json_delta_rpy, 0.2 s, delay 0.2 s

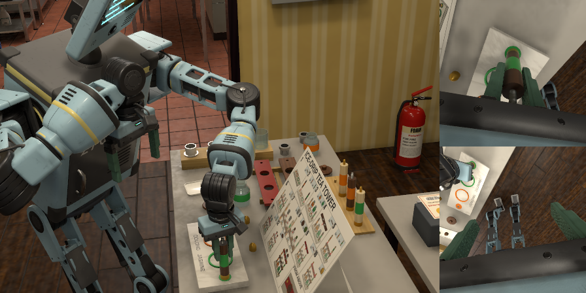R 399 -166 434, 0 0 -100, 0 -100 0, 110. L 491 5 104, 0 0 -100, -50 -87 0, 25. Base. Camera 1224 -881 1055, -55 68 -48, 79 61 -6

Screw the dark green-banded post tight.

{"left": {"grip": 0.13}}
